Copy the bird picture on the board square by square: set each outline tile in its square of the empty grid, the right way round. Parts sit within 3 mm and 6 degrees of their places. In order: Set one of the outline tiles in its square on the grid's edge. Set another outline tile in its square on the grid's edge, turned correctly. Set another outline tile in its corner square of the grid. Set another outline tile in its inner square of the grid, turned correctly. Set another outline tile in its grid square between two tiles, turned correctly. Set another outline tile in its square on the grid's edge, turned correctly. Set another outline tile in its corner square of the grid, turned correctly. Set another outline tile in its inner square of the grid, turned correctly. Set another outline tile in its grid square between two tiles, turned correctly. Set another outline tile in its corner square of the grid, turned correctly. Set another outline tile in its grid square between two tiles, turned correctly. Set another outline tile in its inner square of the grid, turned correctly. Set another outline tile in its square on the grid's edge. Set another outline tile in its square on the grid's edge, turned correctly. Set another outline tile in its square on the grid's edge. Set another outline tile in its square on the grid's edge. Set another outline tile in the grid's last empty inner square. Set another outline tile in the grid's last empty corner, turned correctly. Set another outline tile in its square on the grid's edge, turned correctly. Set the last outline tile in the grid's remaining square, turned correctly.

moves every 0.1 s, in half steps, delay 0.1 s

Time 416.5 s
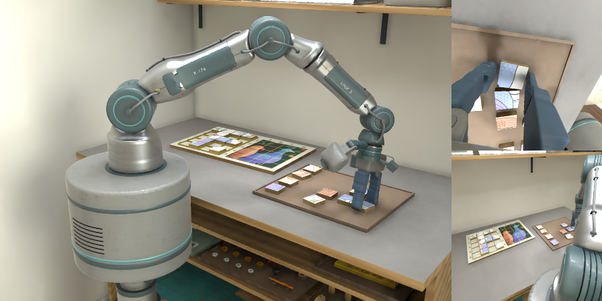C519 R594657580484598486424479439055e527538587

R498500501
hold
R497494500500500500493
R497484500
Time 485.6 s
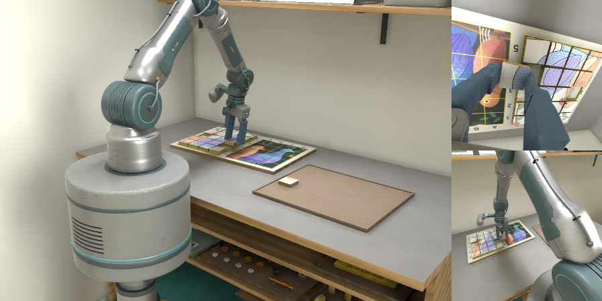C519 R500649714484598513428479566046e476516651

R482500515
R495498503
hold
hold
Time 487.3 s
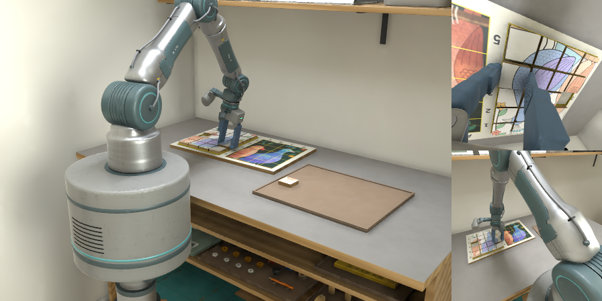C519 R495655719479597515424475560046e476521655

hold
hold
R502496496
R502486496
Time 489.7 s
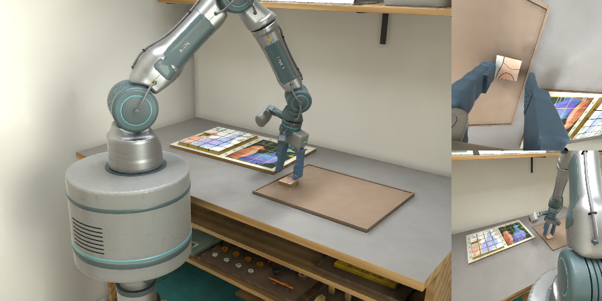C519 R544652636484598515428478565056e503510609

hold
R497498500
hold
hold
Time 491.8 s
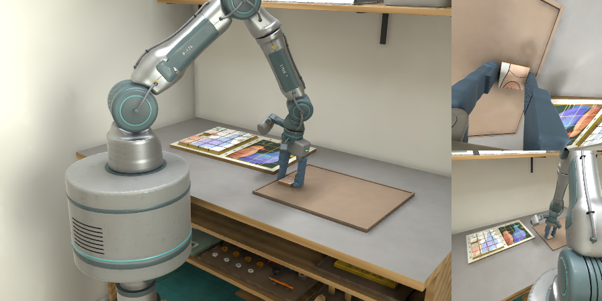C519 R545658634484598514428479566047e507514609

R497496500499498498493
hold
R497490500500500500500
R497480500
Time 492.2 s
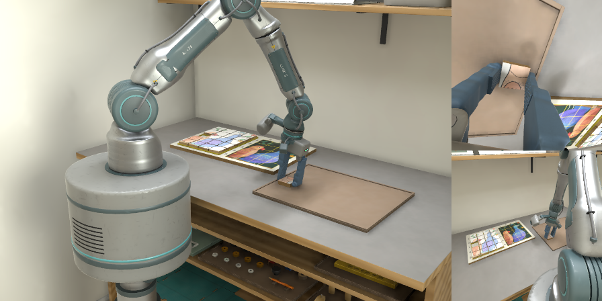C519 R545657634484598513427479566046e507514609

R493468505500496500500
R484458516500486500500
R471458535500470500500
R455464554500452500500
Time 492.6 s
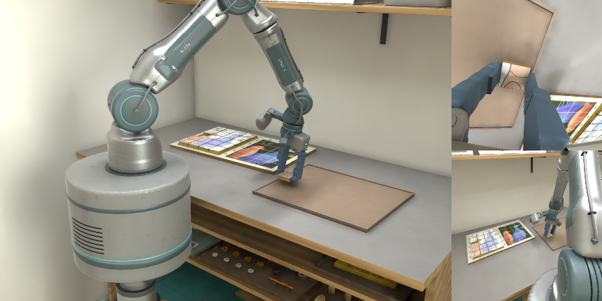C519 R544652636484598513425479562046e503510609

R442476570500438500500
R436484579500430500500
R434490583501426502500
R436494582501424502500
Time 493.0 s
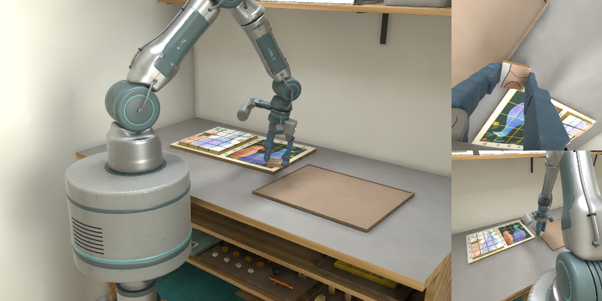C519 R533647650480598505405480525046e495507618

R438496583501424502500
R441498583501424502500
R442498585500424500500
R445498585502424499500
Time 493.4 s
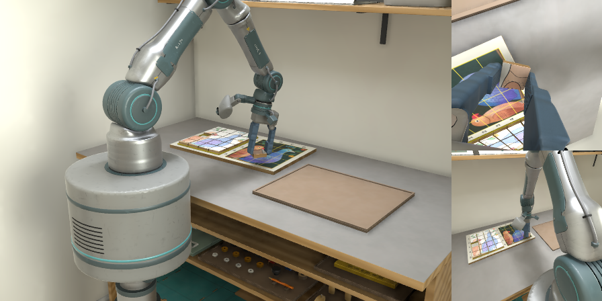C519 R520646668480598493407479469046e488509632

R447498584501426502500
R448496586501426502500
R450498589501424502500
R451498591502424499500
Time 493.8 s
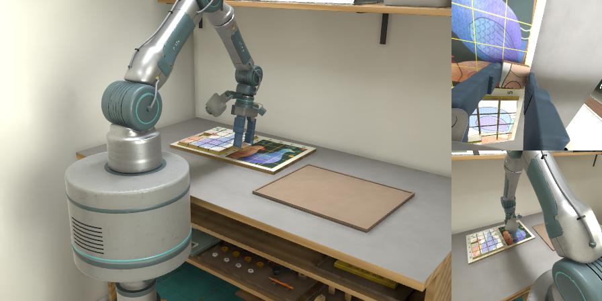C519 R508646686486598483439478424046e479513645

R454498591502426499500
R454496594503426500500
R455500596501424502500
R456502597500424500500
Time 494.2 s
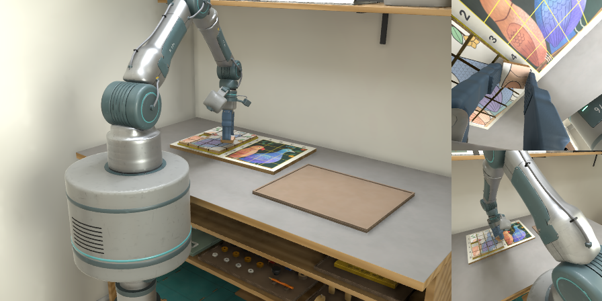C519 R498646706497598479489479403046e470519656

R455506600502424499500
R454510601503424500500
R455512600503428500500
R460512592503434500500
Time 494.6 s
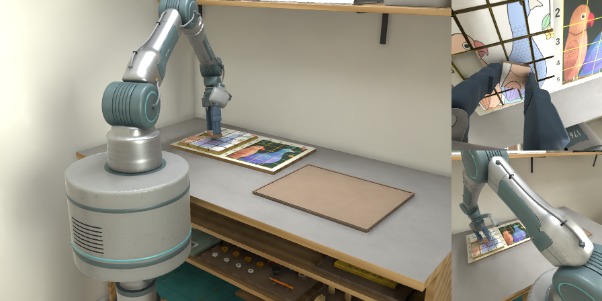C519 R488648728509598480544478413046e461528667

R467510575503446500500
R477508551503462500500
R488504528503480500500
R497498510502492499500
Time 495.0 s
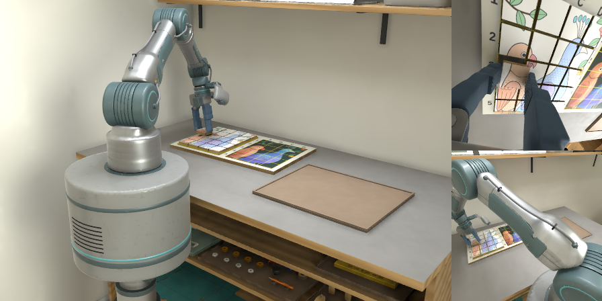C519 R481651745515598485575479438046e454538674

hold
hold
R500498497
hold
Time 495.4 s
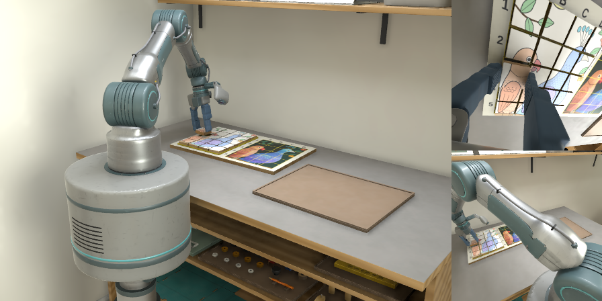C519 R480651746516598486577479440046e454538675

hold
R504498495
hold
hold
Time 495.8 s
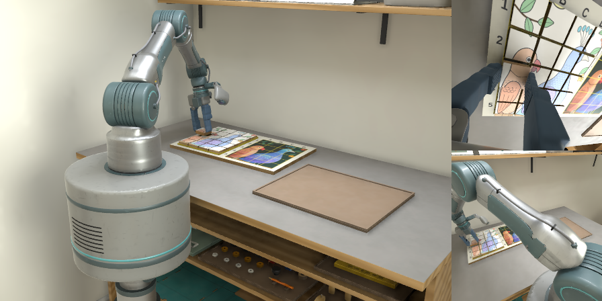C519 R481651746516598486577479440046e454539675

hold
R499504496497500495500
R499510496496502491500
R499514498497502492500
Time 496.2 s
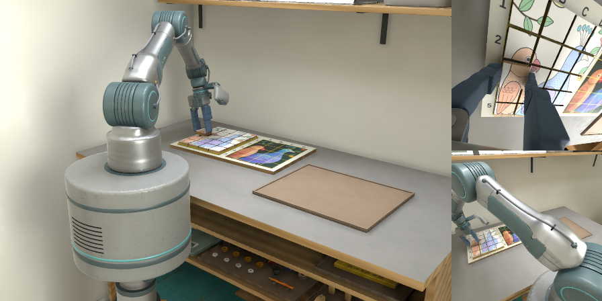C519 R481652746518597485577476440046e454539675

R500512497498500497500
R502510496
R500506497500500500510
R500502497
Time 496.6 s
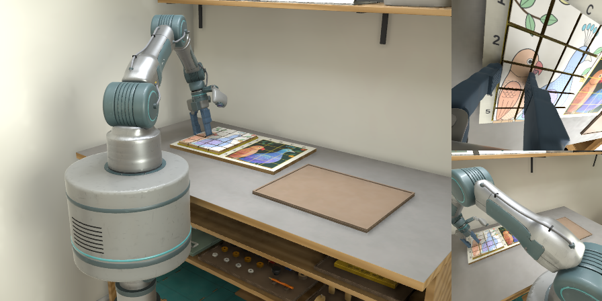C519 R481655746521596483576473441046e453542677

hold
hold
R500494497
R499484496
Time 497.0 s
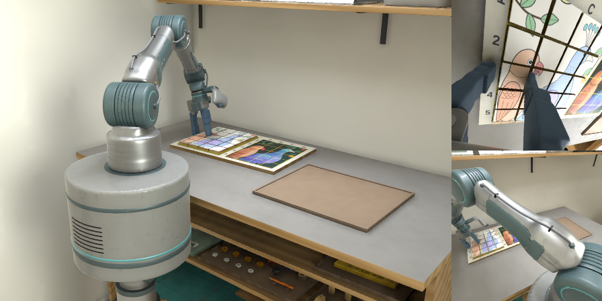C519 R481656746521596483576473440056e453543677

R499470496
R495452493
R491440487
R484430477
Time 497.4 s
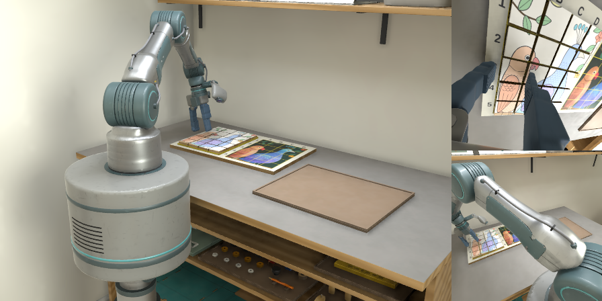C519 R480649745521596483576473440056e452539675

R479426466
R472430456
R468440454
R471456462
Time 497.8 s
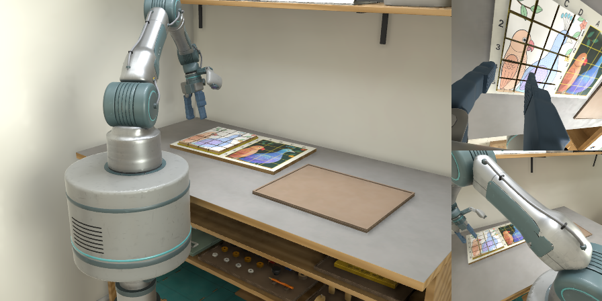C519 R475634738521596484576473440056e449526668

R480470472
R491486484
R498494494
hold
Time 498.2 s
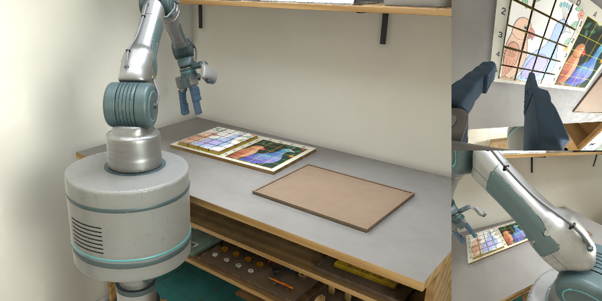C519 R471629733521596483576473440056e446518663

hold
hold
hold
hold
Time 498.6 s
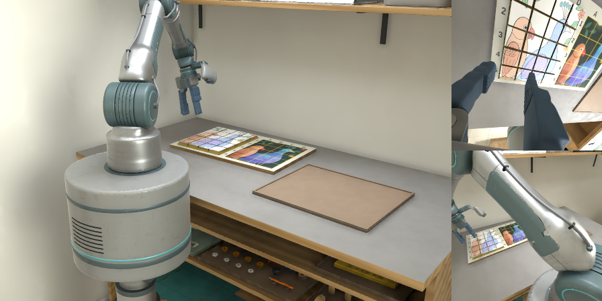C519 R471629734521596483576473440056e446518663

hold
hold
hold
hold
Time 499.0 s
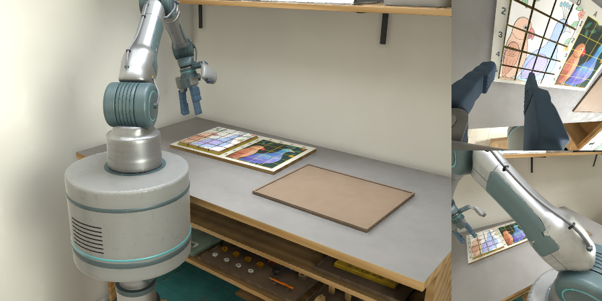C519 R471629734521596483576473440056e446518663

done
